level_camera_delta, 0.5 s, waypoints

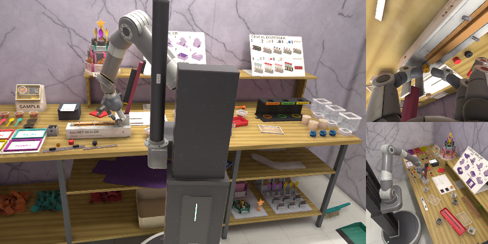R -327 650 1460, 7 94 33, -79 -15 59, 17, tips 0 -21 158, 30 117 164, 0 19 160, -30 120 161. Base. Camera 739, 3 40 92, 100 -7 0

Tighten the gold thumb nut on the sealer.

R500500500500491501500t500500500i500508494m500499500r500505495 B500500500
